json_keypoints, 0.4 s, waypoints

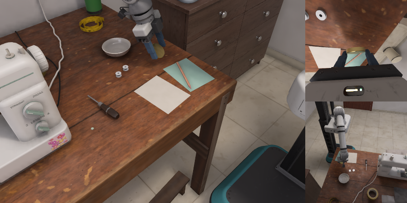R 218 -549 839, -24 22 -95, -91 -39 14, 58. Camera 720 14 1351, -45 -54 -71, -75 66 -3
{"arm": {"points": [246.1, -575.9, 952.0, 252.9, -534.2, 833.2, 182.2, -564.4, 843.9]}}

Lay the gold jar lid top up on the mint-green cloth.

{"arm": {"points": [233.4, -518.9, 915.1, 209.5, -435.5, 825.4, 153.9, -474.3, 829.8]}}
